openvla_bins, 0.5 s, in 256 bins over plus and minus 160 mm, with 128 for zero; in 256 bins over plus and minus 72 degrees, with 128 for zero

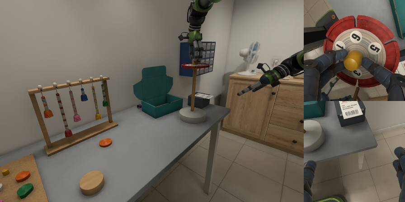R 508 -55 757, -38 47 80, 83 -22 52, 126, tips 0 -75 146, 12 74 147, -12 74 147. L 225 -213 738, 7 100 6, -13 -5 99, 21, tips 0 19 145, 12 -19 146, -12 -20 147. Base. Camera 396, -4 -94 -35

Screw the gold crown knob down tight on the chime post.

128 128 128 128 128 128 255 128 128 128 128 128 128 128 128 128 128 128 128 128 128 128 64 128 141 131 128 118 130 128 117 130 128 128 128
